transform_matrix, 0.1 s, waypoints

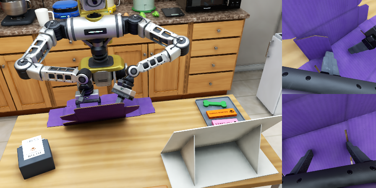R 412 -63 15, 5 0 -100, -1 -100 0, 90. L 436 67 37, 46 -48 -74, -72 -69 0, 0. Base. Camera 1460 75 840, -81 10 -57, 13 99 -3
right matrix: 0.999 -0.010 0.052 0.412 -0.010 -1.000 -0.002 -0.063 0.052 0.001 -0.999 0.015; gripper: 0.090
left matrix: 0.515 -0.721 0.464 0.436 -0.533 -0.693 -0.485 0.067 0.671 0.002 -0.741 0.037; gripper: 0.000
base: 0.000 0.000 0.000

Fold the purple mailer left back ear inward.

right matrix: 0.999 -0.008 0.054 0.411 -0.008 -1.000 0.000 -0.063 0.054 -0.001 -0.999 0.005; gripper: 0.091
left matrix: 0.355 -0.835 0.420 0.372 -0.536 -0.551 -0.640 0.073 0.766 0.002 -0.643 0.036
